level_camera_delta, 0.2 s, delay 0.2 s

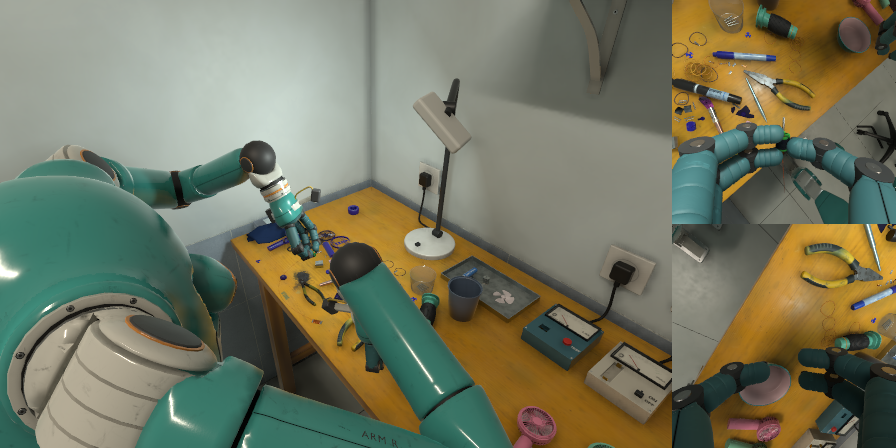R 55 568 482, 20 95 24, 26 -28 92, 24, tips 0 -21 129, 12 20 130, -12 20 130. L -79 519 691, 41 88 -24, -12 -21 -97, 3, tips 0 11 129, 12 -9 130, -12 -8 131. Camera 690, -3 54 84, 100 5 0

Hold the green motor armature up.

R500500500500500500501t500500500i500500500m500500500 L492582550527495504497t500493495i500504498m500504498
